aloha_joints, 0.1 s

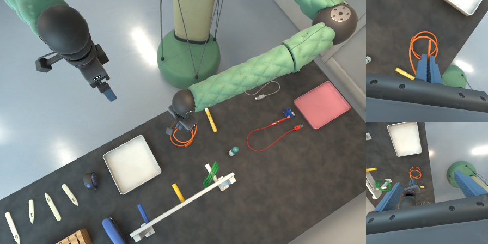R joints 104 30 -86 84 -79 102 -80, 865 -103 1307, -1 0 -100, -70 -71 0, 110. L joints 92 35 -105 94 87 -69 25, 853 109 966, 10 -8 -99, -57 -82 1, 4. Torso joints 746. Camera 1116 176 1896, -29 -6 -96, -19 98 0
[1.600, 0.606, -1.827, 1.635, 1.524, -1.204, 0.433, 0.03, 1.810, 0.528, -1.500, 1.465, -1.382, 1.775, -1.398, 1.00, 0.746]

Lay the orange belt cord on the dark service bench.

[1.565, 0.571, -1.864, 1.612, 1.511, -1.211, 0.458, 0.00, 1.809, 0.530, -1.500, 1.469, -1.383, 1.773, -1.397, 1.00, 0.749]
